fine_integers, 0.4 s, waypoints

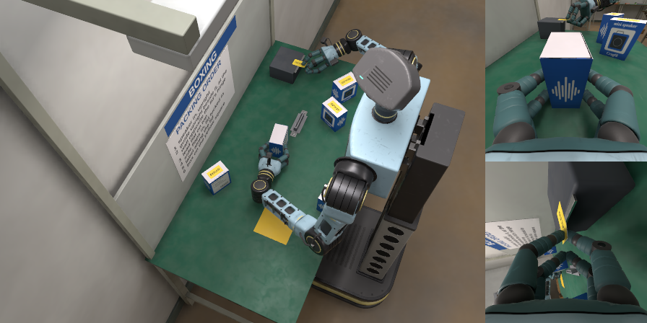R 429 -437 77, 68 65 -34, -25 -23 -94, 0, tips 19 -8 131, 19 4 131, -19 6 131, -19 -6 131. L 399 -42 54, 13 -96 -26, -99 -13 0, 48, tips 19 32 131, 19 -32 131, -19 -32 131, -19 32 131. Base. Camera 11 802 1690, 26 -40 -88, -90 -42 -8
42872,-43681,7713,-17979,7730,-5404,0,1890,-798,13055,1857,424,13080,-1857,550,13062,-1857,-571,13058,39862,-4178,5433,15117,-13221,11570,4786,1872,3184,13083,1857,-3222,13083,-1857,-3220,13105,-1857,3192,13096,0,0,0

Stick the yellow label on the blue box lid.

41091,-43404,8213,-17990,7741,-5394,40,1887,52,12681,1857,-893,12429,-1857,-744,12406,-1857,723,12404,39854,-4117,5434,15125,-13265,11572,3308,1873,2622,13034,1857,-2168,12918,-1857,-2219,12936,-1857,2197,12930,-20,17,1
